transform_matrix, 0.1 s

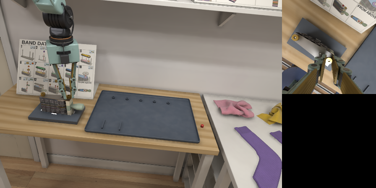R 697 -49 130, 0 0 -100, 45 -89 1, 18. Base. Camera -104 -395 644, 86 1 -52, 6 -100 8
matrix: 0.894 0.448 0.004 0.697 0.448 -0.894 -0.004 -0.049 0.002 0.005 -1.000 0.130; gripper: 0.018
base: 0.000 0.000 0.000

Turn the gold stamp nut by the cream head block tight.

matrix: 0.979 0.202 0.002 0.697 0.202 -0.979 -0.004 -0.049 0.002 0.005 -1.000 0.129; gripper: 0.014
